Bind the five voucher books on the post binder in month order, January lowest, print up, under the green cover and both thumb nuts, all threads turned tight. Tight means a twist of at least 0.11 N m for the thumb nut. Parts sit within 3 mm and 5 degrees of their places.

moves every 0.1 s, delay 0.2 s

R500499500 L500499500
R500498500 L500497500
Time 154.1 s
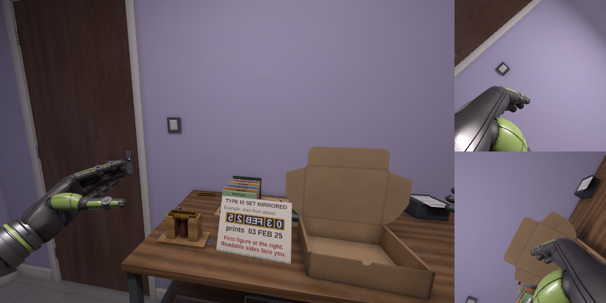C510 R592531319431483570570510571096t515488623i521606624m504606625r487607622l472604602e616603229 L442530340590488541543539418096t515512623i521394624m504394625r487393622l472396602e410623297 E523510

R500493499e500493500 L500492499e500493500
R501486499e500486499 L500486499e501487499
R501480499e500481499 L500481499e501481499
R500476500e501477501 L500476500e498477501
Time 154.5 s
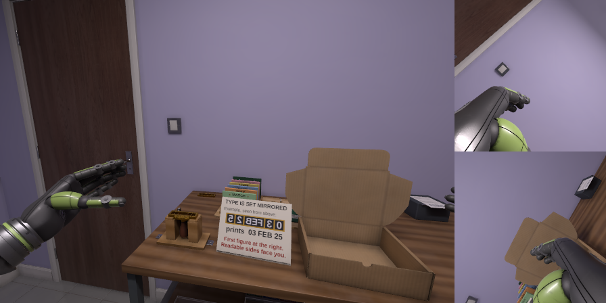C510 R592531319431483570570510571096t515488623i521606624m504606625r487607622l472604602e616604229 L442530340590488541543539418096t515512623i521394624m504394625r487393622l472396602e409623298 E523510

R500473500e501475503 L500473500e496474503
R500476500e501477502 L500476500e498477502
R500479499e500480500 L501479500e500480501
R500479499e500480500 L501479499e500480500
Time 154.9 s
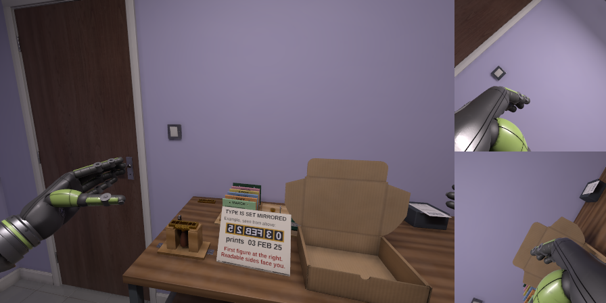C510 R592529319431483570570510571096t515488623i521606624m504606625r487607622l472604602e616603230 L442528340590488541543539418096t515512623i521394624m504394625r487393622l472396602e408623298 E523510

R500479499e500480500 L500479499e500480500
R500481500e500482499 L500481499e501482499
R500482500e500482499 L500481499e501482499
R500480499e500481500 L500479499e500480500
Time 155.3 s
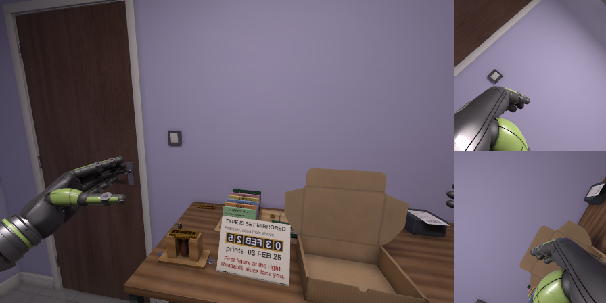C510 R592529319431483570570510571096t515488623i521606624m504606625r487607622l472604602e616603230 L442528340590488541543539418096t515512623i521394624m504394625r487393622l472396602e408622298 E523510

R500479499e500480500 L500479499e500480500
R500479499e500480500 L500480499e501480500
R500480499e500481499 L500480499e501481499
R500482499e499482498 L500482499e503483498
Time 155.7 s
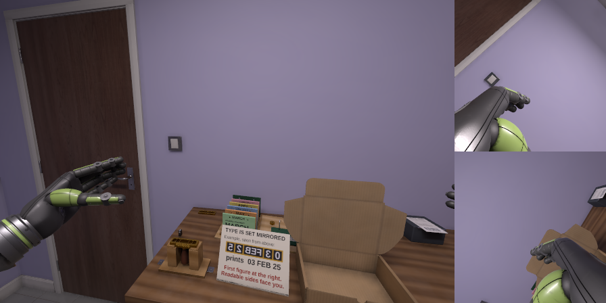C510 R592529319431483570570510571096t515488623i521606624m504606625r487607622l472604602e616603230 L442528340590488541543539418096t515512623i521394624m504394625r487393622l472396602e408622298 E523510

R500487499e498486497 L500487499e505488496
R500493499 L500493499e504494497
L500498499e501499499
hold
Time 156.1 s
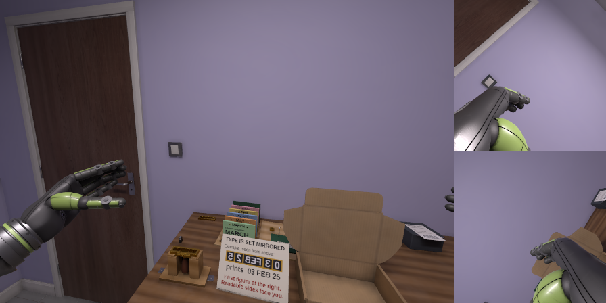C510 R592531319431483570570510571096t515488623i521606624m504606625r487607622l472604602e616604229 L442530340590488541543539418096t515512623i521394624m504394625r487393622l472396602e409623297 E523510

hold
hold
hold
E487506
E462518
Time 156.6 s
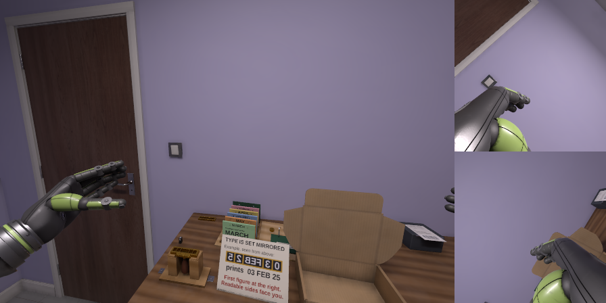C510 R592531319431483570570510571096t515488623i521606624m504606625r487607622l472604602e616603229 L442530340590488541543539418096t515512623i521394624m504394625r487393622l472396602e410623297 E523510

E429533
E397548
E374558
E365563
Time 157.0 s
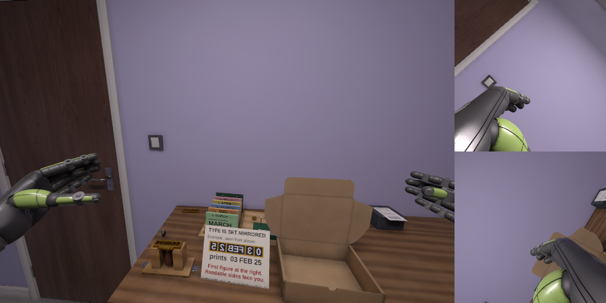C513 R579530331422483560559510580096t515488623i521606624m504606625r487607622l472604602e615602245 L428529332584488553553539425096t515512623i521394624m504394625r487393622l472396602e401622285 E516513

E369561
E387553
R501499499 E417539
hold
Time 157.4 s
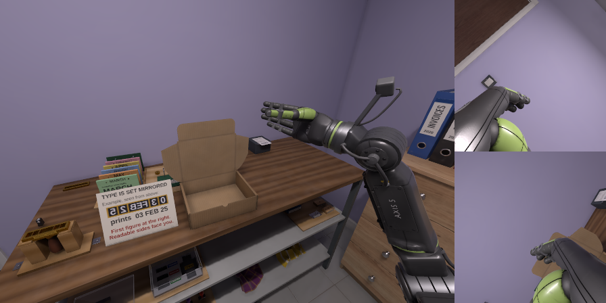C528 R512524360402483509508510599096t515488623i521606624m504606625r487607622l472604602e588597307 L383523280543488590585539465096t515512623i521394624m504394625r487393622l472396602e386616227 E484528

hold
hold
hold
hold
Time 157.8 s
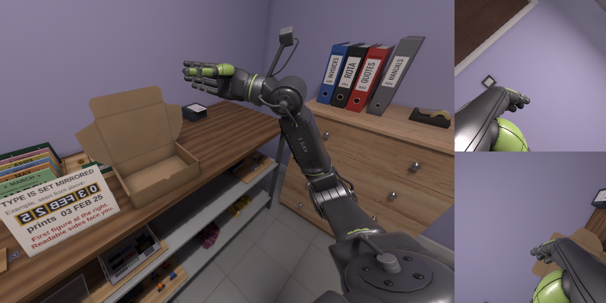C536 R475521361403483482480510597096t515488623i521606624m504606625r487607622l472604602e562594330 L374521248516488598592539490096t515512623i521394624m504394625r487393622l472396602e391614197 E467536

hold
hold
B502500501
B511502507
B525506516
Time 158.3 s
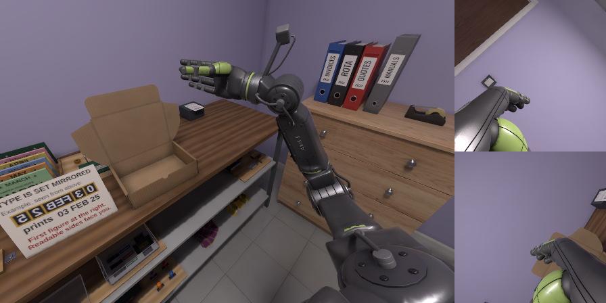C536 R474521361403483481479510597096t515488623i521606624m504606625r487607622l472604602e562594331 L373521247515488598592539491096t515512623i521394624m504394625r487393622l472396602e391614196 E467536

B537509524
B543510527
B542509526
B533507521
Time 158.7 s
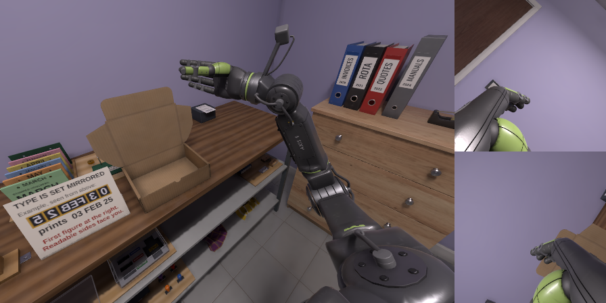C536 R473521361403482481479510597096t515488623i521606624m504606625r487607622l472604602e563594329 L373520247515488598592539491096t515512623i521394624m504394625r487393622l472396602e392614196 E467536

B519504513
hold
hold
hold
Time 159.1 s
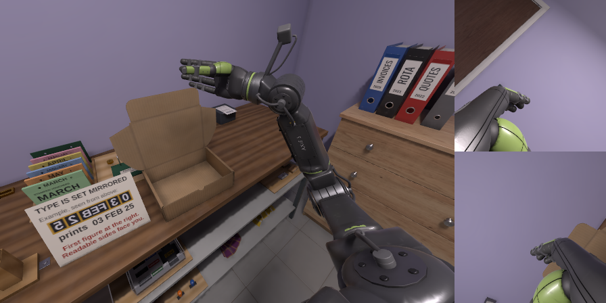C536 R475522360403483481479510597096t515488623i521606624m504606625r487607622l472604602e564594328 L374521246515488598592538491096t515512623i521394624m504394625r487393622l472396602e393613194 E467536

hold
hold
hold
hold
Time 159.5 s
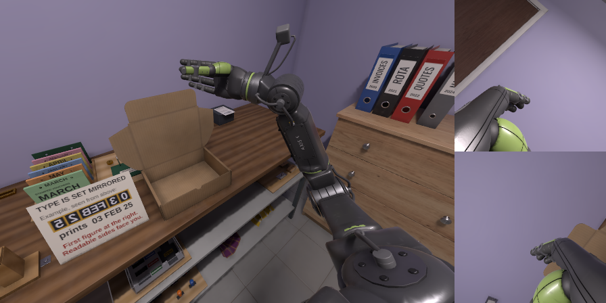C536 R474521361403483481479510597096t515488623i521606624m504606625r487607622l472604602e561594331 L373520247515488598592539491096t515512623i521394624m504394625r487393622l472396602e391613197 E467536

hold
hold
hold
R499508502503499495500t500510501i500490501m500489500r500489500l500492504
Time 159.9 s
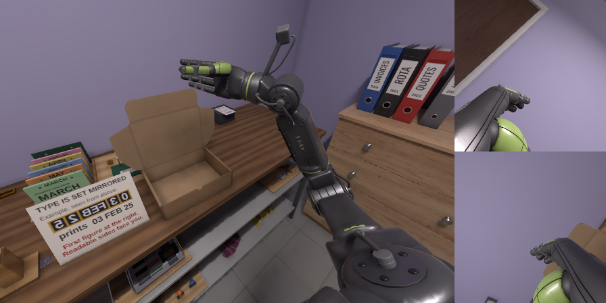C536 R474521361403483481479510597096t515488623i521606624m504606625r487607622l472604602e562594331 L373521247515488598592539491096t515512623i521394624m504394625r487393622l472396602e391613196 E467536

R497518504506497488500t500512501i500488501m500488500r500488500l500491505
R497526504508495483500t500513501i500487501m500488500r500489500
R496531505510495480500t500503500i500501500m500499500r500495500l501495502
R495536506512494478500t500512501i500494501m500496500r500494500l501494502
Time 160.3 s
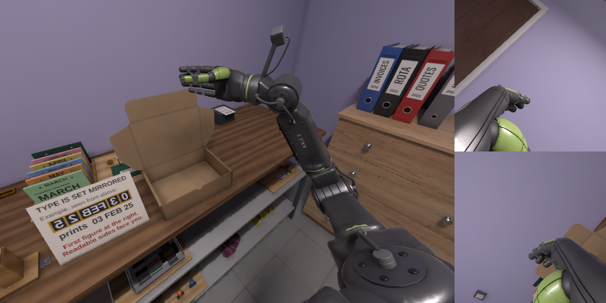C536 R473527362403496477477507597083t515498624i521595625m504596625r488596622l472597606e564592331 L373521247515488598592539491096t515512623i521394624m504394625r487393622l472396602e392613196 E467536

R493539506513494476500t500504500i500497500m500495500r500496500l500498501
R493540506513494475500i500497500m500495500r500496500l500498501e499490505
R493540506513494474500i500499499m500496500e494490507
R492540506514493474500t500506500i500499500r500499500
